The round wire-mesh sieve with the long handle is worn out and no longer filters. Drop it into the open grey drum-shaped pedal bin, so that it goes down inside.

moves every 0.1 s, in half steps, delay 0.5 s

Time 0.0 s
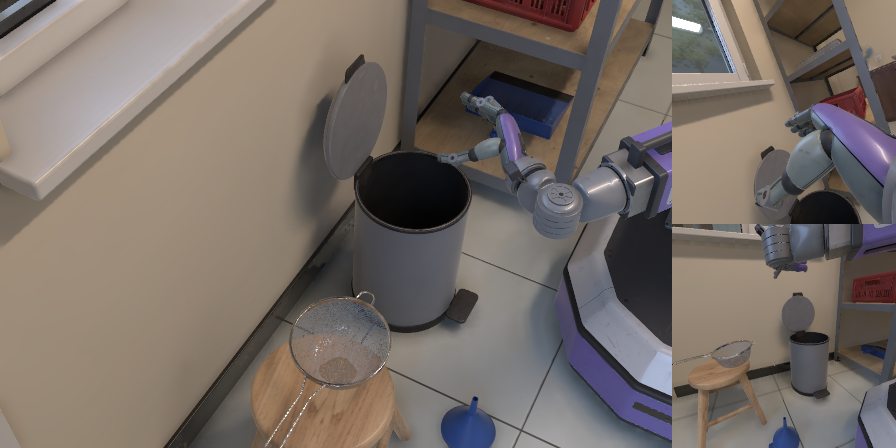C546 R546725521417528549535458584093t515490622i521603619m504605623r487605619l472601598e602724484

hold
R495506497502496500500t500504500i500497501m500496500r500496500l500498501
R488516494506492501500t500507500i500494502m500493500r500493500l500495503
R479528490512484499500t500510500i500491503m500490500r500490500l500493504
R473536488518478498500t500510500i500490503m500489500r500490500l500493503
R468544487522472497500t500510500i500490502m500489500r500490500l501493503
R466550485524468499500t500511500i500490501m500489500r500490500l501493503
R466552485524466497500t500510500m500494500r500490500l500494502
R468550485523464495500t500507500i500495500m500495500r500496500l500497501
R468548487523464495500t500499500i500497500m500498500r500497500l500496501
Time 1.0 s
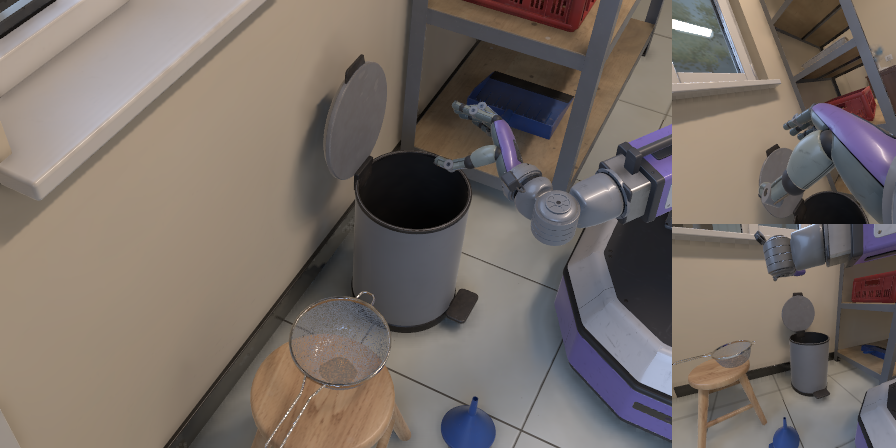C546 R544729519414525545529453583082t515499622i521596621m504596623r488596620l472595602e602728485

R470546486523464495500t501515498i499488500m500493499l500496501
R472544486525464494500t500497500i500498500m500498500l500501500
R474542485525464492500t500498500l500500501
R477542487524464490500t499495500l500499500
R478540484523464491500i500502500
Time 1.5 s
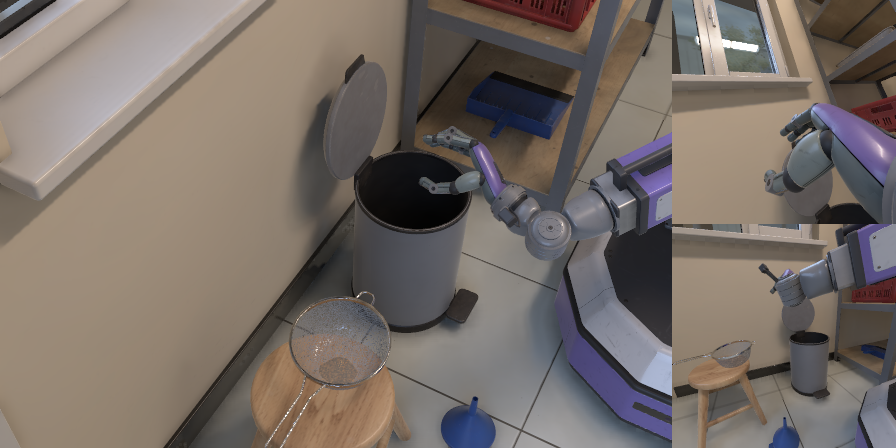C546 R535740515406521525507437577055t515513622i521583623m504583623r488583620l472587605e604742490

R480540484522464489500
R480538482524464488500
R483536479524466488500
R483534477524466488500
R484532477524466488500
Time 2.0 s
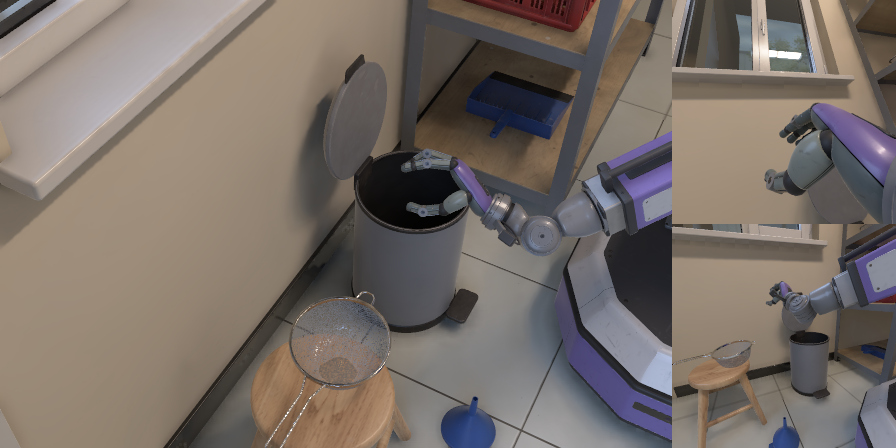C546 R529751511403524502483423561052t515514622i521580623m504581623r488582620l472584606e605752500

R486534474526466486500
R488534474526466486500
R489532470525468484500
R491530469525468484500
R492530465527470484500
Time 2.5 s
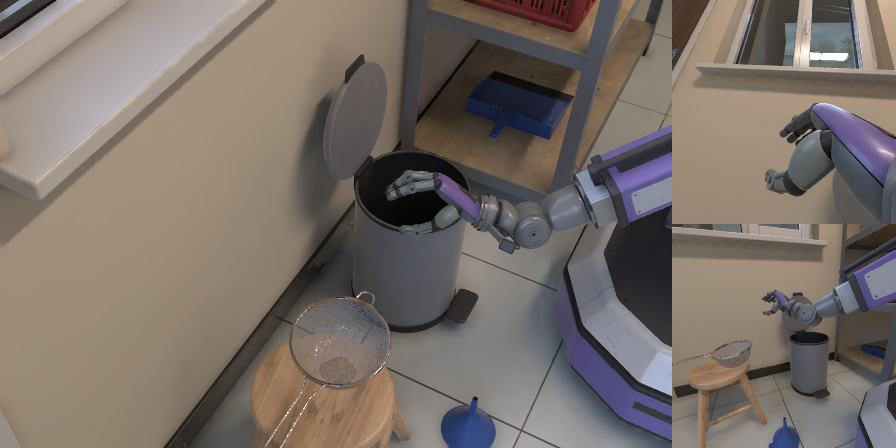C546 R524760505408534481462416538052t515514622i521581623m504581623r488582620l472583606e604757510

R492530465529470483500
R494528463529470483500
R494528463529472481500
R495528460529474481500
R495528458530474481500
